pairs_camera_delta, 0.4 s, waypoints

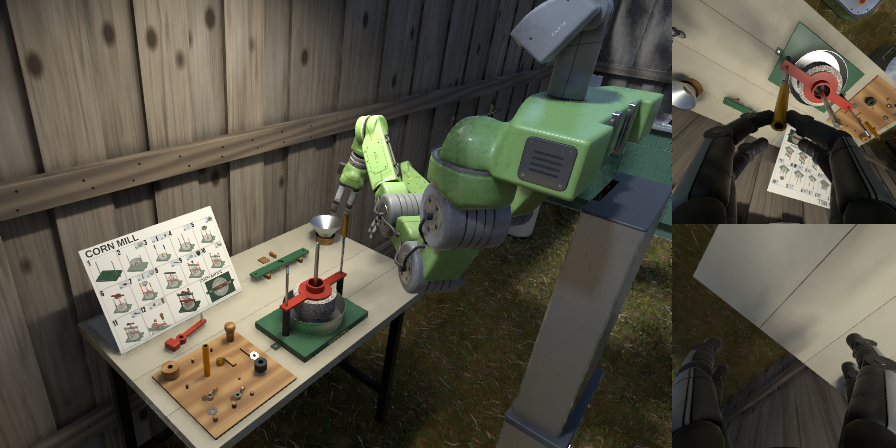R 205 39 1707, -8 81 58, -99 -3 -10, 126, tips 18 -77 145, 18 77 145, -18 78 145, -18 -77 145. L 16 -46 1363, -31 79 52, -19 48 -85, 9, tips 19 8 146, 18 -18 146, -18 -26 147, -18 26 146. Base. Camera 932, 7 -89 -46

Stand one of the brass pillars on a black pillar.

R: position x=+0 y=+0 z=+0 thumb thumb_x=+0 thumb_y=+0 thumb_z=+0 index index_x=+0 index_y=+0 index_z=+0 middle middle_x=+0 middle_y=+0 middle_z=+0 ring ring_x=+0 ring_y=+0 ring_z=+1 | L: position x=-2 y=+12 z=+7 rotation rx=+0.0 ry=+0.0 rz=+0.0 grip=-9 thumb thumb_x=+0 thumb_y=-14 thumb_z=-7 index index_x=+0 index_y=+16 index_z=-6 middle middle_x=+0 middle_y=+0 middle_z=+0 ring ring_x=+0 ring_y=+0 ring_z=+0 | base forward=+0 left=+0 turn_left=+0.0
